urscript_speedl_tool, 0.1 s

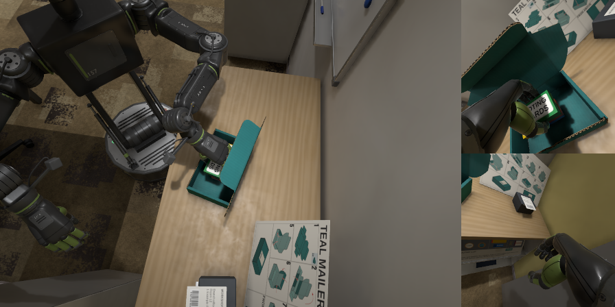R -387 725 64, 6 100 -7, 68 -9 -73, 35, tips 15 21 124, 21 72 125, 4 72 125, -12 72 122, -27 74 109. L -18 780 275, 4 100 -2, -92 5 38, 53, tips 15 -15 125, 21 -82 126, 4 -83 125, -12 -83 121, -27 -79 109. Base. Camera 1689, 4 93 37, 100 -4 0

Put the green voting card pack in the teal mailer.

speedl(in_tool([-0.003, 0.000, 0.001, 0.00, 0.00, 0.00]), a=5) # right
rq_move(161) # right
set_thumb([0.000, 0.000, 0.000]) # right
set_index([0.000, 0.000, 0.000]) # right
set_middle([0.000, 0.000, 0.000]) # right
set_ring([0.000, 0.000, 0.000]) # right
set_little([0.000, 0.000, 0.000]) # right
speedl(in_tool([0.008, -0.029, 0.061, 0.00, 0.00, 0.00]), a=5) # left
rq_move(154) # left
set_thumb([0.000, 0.000, 0.000]) # left
set_index([0.000, 0.000, 0.000]) # left
set_middle([0.000, 0.000, 0.000]) # left
set_ring([0.000, 0.000, 0.000]) # left
set_little([0.000, 0.000, 0.000]) # left
set_base([0.000, 0.000, 0.00])
